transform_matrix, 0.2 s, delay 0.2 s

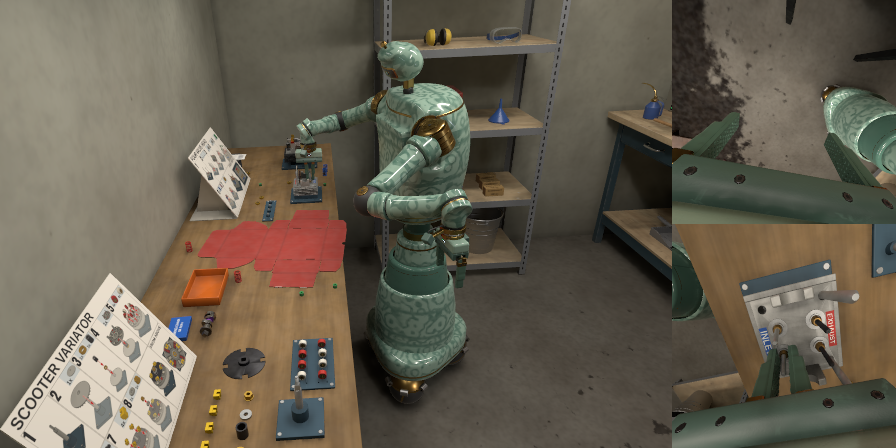R 386 -292 80, 1 2 -100, 98 -20 0, 13. L 154 573 83, 0 0 -100, 0 -100 0, 110. Base. Camera 711 1599 832, -20 -87 -46, -97 24 -4
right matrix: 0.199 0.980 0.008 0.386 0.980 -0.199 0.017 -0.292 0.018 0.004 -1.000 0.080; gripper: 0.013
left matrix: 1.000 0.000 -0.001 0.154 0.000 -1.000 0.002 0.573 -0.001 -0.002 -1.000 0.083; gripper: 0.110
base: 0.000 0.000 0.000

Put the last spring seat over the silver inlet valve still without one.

right matrix: 0.198 0.980 0.007 0.386 0.980 -0.198 0.016 -0.292 0.017 0.004 -1.000 0.080; gripper: 0.028
